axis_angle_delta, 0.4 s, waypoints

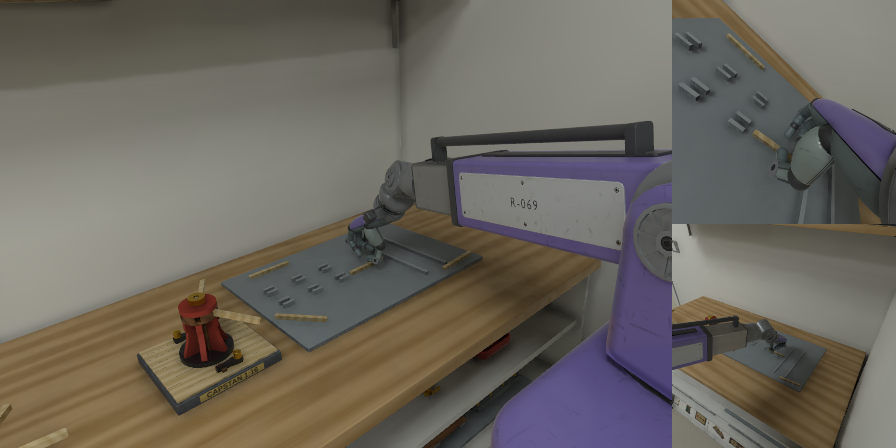R 709 -158 27, 0 0 -100, 100 5 0, 4, tips 17 31 104, 18 64 105, 6 36 87, -9 32 78, -18 32 70. Base. Camera -27 439 498, 76 -54 -37, -60 -79 -7

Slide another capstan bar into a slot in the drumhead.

position: 0.0 0.2 -0.3; gripper: 0.4; thumb: 0.0 0.0 0.0; index: 0.0 0.0 0.0; middle: 0.0 0.0 0.0; ring: 0.0 -0.1 -0.2; little: 0.0 0.1 0.1
base: 0.0 0.0 0.0
